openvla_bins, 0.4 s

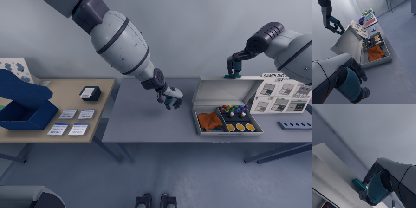R 480 -181 649, 31 70 65, -1 -68 73, 2, tips 21 42 153, 24 74 155, 9 54 88. L 102 18 645, 0 64 77, -94 27 -22, 21, tips 22 -37 153, 30 -79 155, 6 -78 154. Base. Head 0 50. Camera 671, 0 -64 -77

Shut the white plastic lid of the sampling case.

128 130 126 129 128 128 6 128 128 128 128 128 127 128 128 129 128 128 128 128 128 128 44 128 128 128 128 128 128 128 128 128 128 128 128 128 128
